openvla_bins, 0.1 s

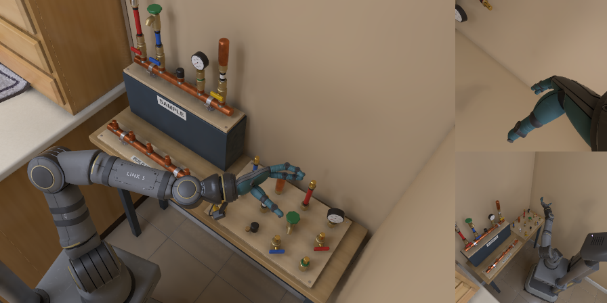R 133 92 831, 87 42 -27, 50 -76 41, 81, tips 13 -10 103, 18 89 104, 3 90 105. Base. Camera 1105, 4 -62 -78

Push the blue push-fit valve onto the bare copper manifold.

130 134 137 172 127 142 255 128 128 128 128 128 128 128 128 128 128 128 128
